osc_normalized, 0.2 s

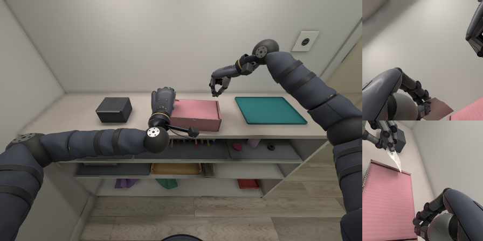R 635 -198 952, 6 8 -99, 61 79 11, 0, tips 15 41 124, 24 50 125, 6 49 125, -9 40 61, -21 40 55. L 588 -4 968, 84 -12 -53, -52 8 -85, 0, tips 15 -41 124, 24 -52 125, 6 -52 125, -10 -42 56, -22 -42 51. Base. Head -5 43. Camera 133 -7 1269, 73 -6 -68, -8 -100 0

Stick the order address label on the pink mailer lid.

[-0.004, -0.002, -0.004, 0.003, 0.001, 0.005, 1.00, 0.000, 0.000, 0.000, 0.000, 0.000, 0.000, 0.000, 0.000, 0.000, -0.006, 0.006, -0.002, 0.000, 0.000, 0.000, 0.029, -0.294, -0.010, 0.004, 0.007, -0.017, 1.00, 0.000, 0.000, 0.000, 0.000, 0.000, 0.000, 0.000, 0.000, 0.000, 0.000, 0.000, 0.000, 0.000, 0.000, 0.000, 0.000, 0.000, 0.000, 0.000, 0.000]
